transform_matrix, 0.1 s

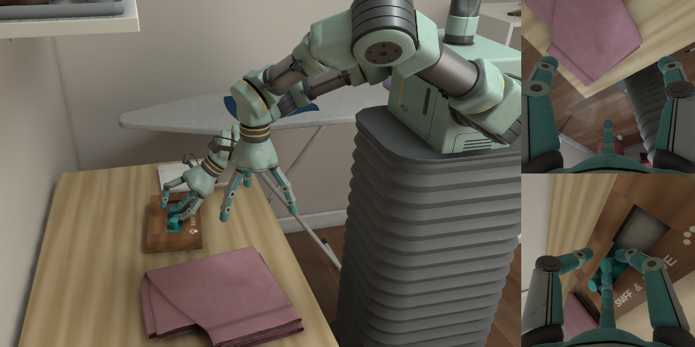R 677 -165 836, 67 2 -74, -74 6 -67, 35, tips 0 -33 146, 20 9 148, -20 9 149. L 510 117 1019, 0 0 -100, 0 -100 0, 142, tips 0 82 147, 71 -41 147, -71 -41 147. Base. Camera 683 968 1568, -19 -85 -49, -98 21 1
right matrix: -0.034 -0.744 0.668 0.677 -0.998 0.064 0.021 -0.165 -0.059 -0.665 -0.744 0.836; gripper: 0.035; thumb: 0.000 -0.033 0.146; index: 0.020 0.009 0.148; middle: -0.020 0.009 0.149
left matrix: 1.000 0.000 -0.002 0.510 0.000 -1.000 0.001 0.117 -0.002 -0.001 -1.000 1.019; gripper: 0.142; thumb: 0.000 0.082 0.147; index: 0.071 -0.041 0.147; middle: -0.071 -0.041 0.147
base: 0.000 0.000 0.000

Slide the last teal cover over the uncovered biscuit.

right matrix: -0.034 -0.743 0.668 0.677 -0.998 0.065 0.021 -0.165 -0.059 -0.666 -0.744 0.837; gripper: 0.057; thumb: 0.000 -0.039 0.146; index: 0.030 0.017 0.147; middle: -0.031 0.018 0.147
left matrix: 1.000 0.000 0.000 0.510 0.000 -1.000 0.001 0.117 0.000 -0.001 -1.000 1.019
